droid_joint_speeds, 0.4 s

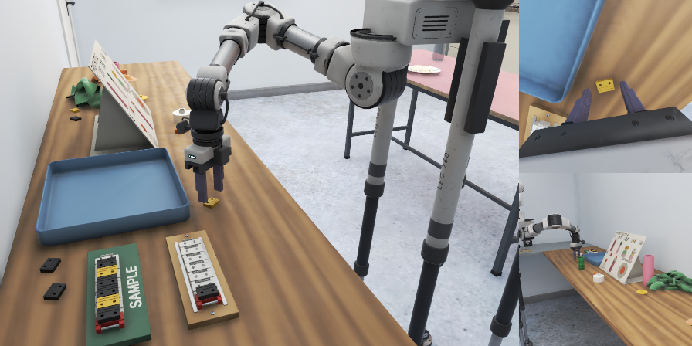R joints 60 106 -99 127 -82 73 106, 621 16 35, 0 0 -100, -66 -75 0, 51. Torso joints 581. Base. Camera 696 867 501, -19 -87 -44, -98 21 0

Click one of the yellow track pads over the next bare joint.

[-0.03, -0.05, -0.10, 0.00, -0.10, -0.05, 0.03, 0.53, 0.000, 0.000, 0.000, 0.000]
